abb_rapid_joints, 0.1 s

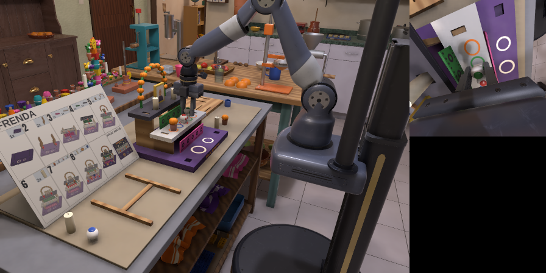R joints -7 40 83 0 57 99, 535 62 143, 0 1 -100, -100 3 0, 30. Torso joints 502. Base. Camera 14 1088 595, 36 -83 -44, -91 -41 4
MoveAbsJ [-7.2,40.0,83.1,0.4,56.6,98.8], vmax, fine, tool0;
g_MoveTo 29.7;
Set_torso [501.7];
Set_base [0.0,0.0,0.0];

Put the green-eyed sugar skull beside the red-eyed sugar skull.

MoveAbsJ [-7.1,40.1,83.2,0.4,56.4,98.6], vmax, fine, tool0;
g_MoveTo 24.9;
Set_base [0.0,0.1,0.0];
